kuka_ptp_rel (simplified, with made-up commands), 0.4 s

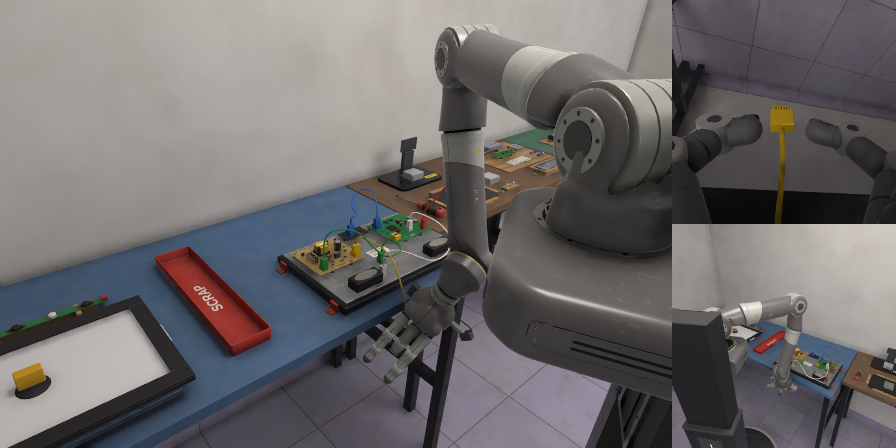R joints 53 80 -4 118 -21 -48 -88, 337 -269 694, 41 -5 -91, 20 98 4, 36, tips 0 -31 158, 30 125 156, 0 29 160, -30 125 156. Torso joints 917. Base. Camera 145 576 1447, 36 -81 -46, -91 -42 3

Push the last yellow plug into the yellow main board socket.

PTP_REL {A1 -0.05, A2 -0.01, A3 -0.03, A4 -0.10, A5 -0.25, A6 0.14, A7 -0.01}
GRIP(26.9)
SET_thumb({thumb_x 0.0, thumb_y 5.9, thumb_z -0.1})
SET_middle({middle_x 0.0, middle_y -4.7, middle_z 1.1})
